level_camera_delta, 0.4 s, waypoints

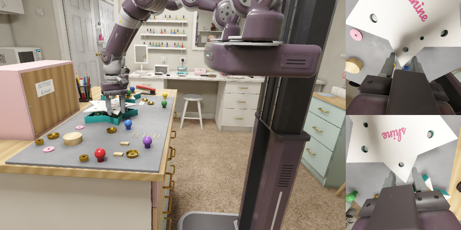R -271 277 981, -5 100 -5, -99 -4 12, 47. L -232 280 794, 1 100 -1, 87 0 50, 45. Base. Camera 348, 1 35 94, 100 -2 0

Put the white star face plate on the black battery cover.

R502510497499500499497 L498507506502501501497 B500500500
